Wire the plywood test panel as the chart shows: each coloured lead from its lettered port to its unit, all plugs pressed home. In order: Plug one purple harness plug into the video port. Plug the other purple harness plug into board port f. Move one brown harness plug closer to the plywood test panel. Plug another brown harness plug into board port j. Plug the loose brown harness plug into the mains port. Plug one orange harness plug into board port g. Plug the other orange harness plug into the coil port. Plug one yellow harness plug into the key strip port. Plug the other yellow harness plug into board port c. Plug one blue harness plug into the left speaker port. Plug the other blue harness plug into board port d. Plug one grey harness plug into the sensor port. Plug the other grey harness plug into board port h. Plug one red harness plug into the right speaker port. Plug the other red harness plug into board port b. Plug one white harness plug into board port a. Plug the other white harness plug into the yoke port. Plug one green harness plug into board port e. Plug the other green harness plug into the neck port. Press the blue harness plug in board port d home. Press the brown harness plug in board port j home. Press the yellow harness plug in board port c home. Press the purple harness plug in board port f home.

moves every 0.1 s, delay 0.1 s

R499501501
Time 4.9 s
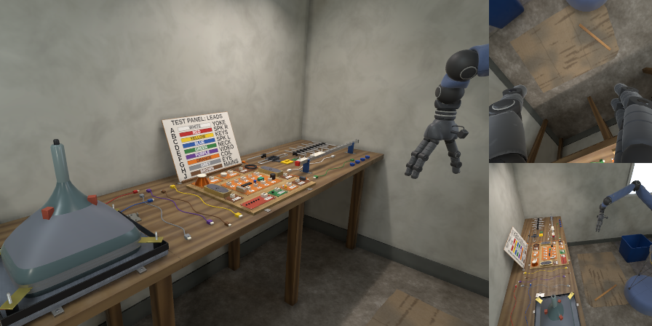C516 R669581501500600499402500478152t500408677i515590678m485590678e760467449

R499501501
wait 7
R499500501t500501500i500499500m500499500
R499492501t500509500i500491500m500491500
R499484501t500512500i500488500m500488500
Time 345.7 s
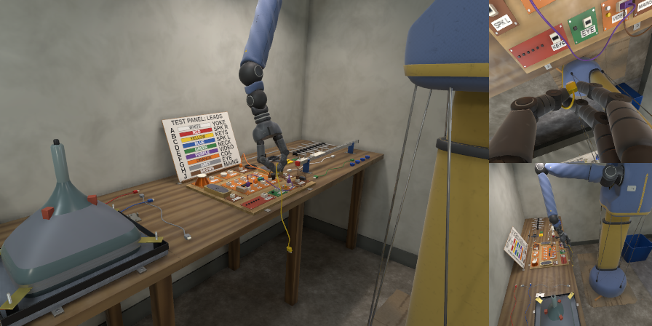C516 R533589526531593478591479537000t500487675i515519679m485497673e537413589

R480526524502497501500
R484522520
R489515514501499500500
R494510508501499500500
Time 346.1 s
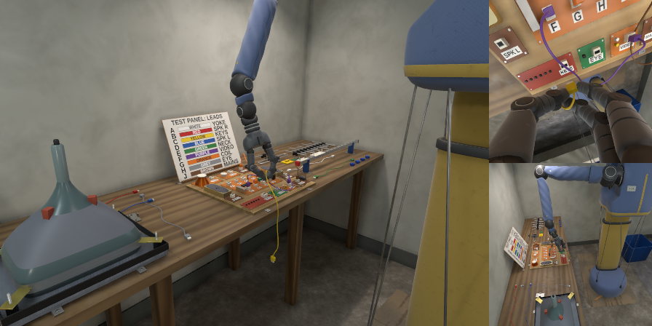C516 R526598535531593480589478539000t500487675i515519679m485497673e532419586

R497504504
R500501501501500501500
hold
hold
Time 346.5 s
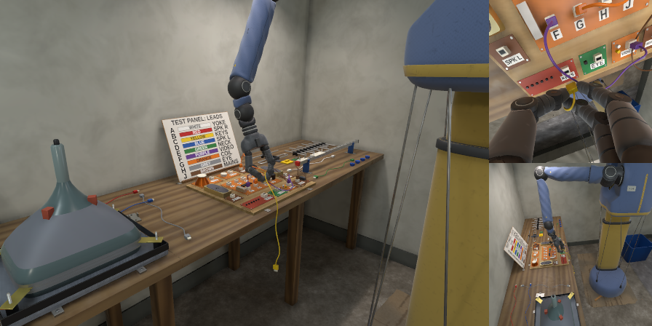C516 R525599536531593481589478540000t500487675i515519679m485497673e532419586

hold
hold
hold
hold
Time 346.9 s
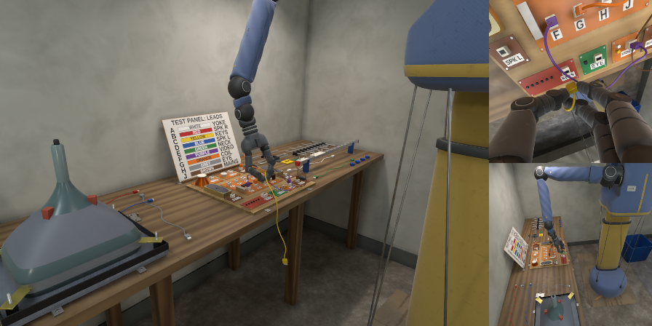C516 R525600536531593481589478539000t500487675i515519679m485497673e532419586

hold
hold
hold
hold
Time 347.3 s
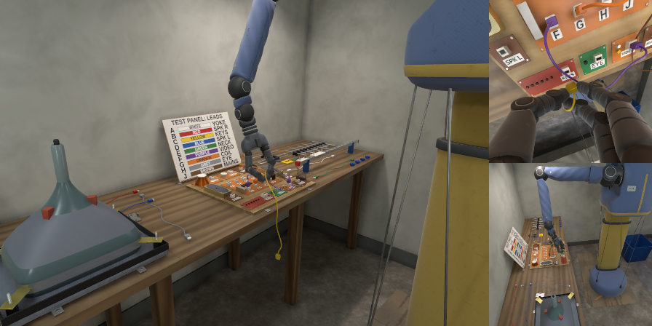C516 R525599536531593481589478539000t500487675i515519679m485497673e532419586

hold
hold
hold
hold
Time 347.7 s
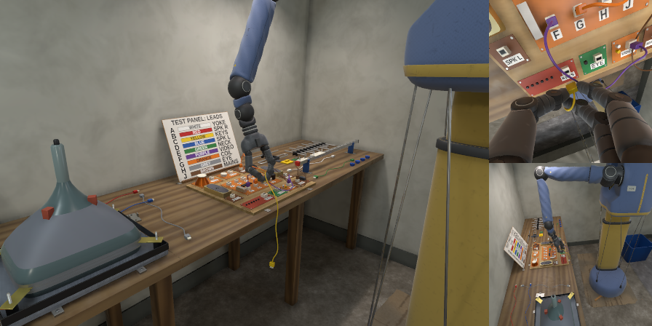C516 R525600536531593481589478539000t500487675i515519679m485497673e532419586

hold
hold
hold
hold
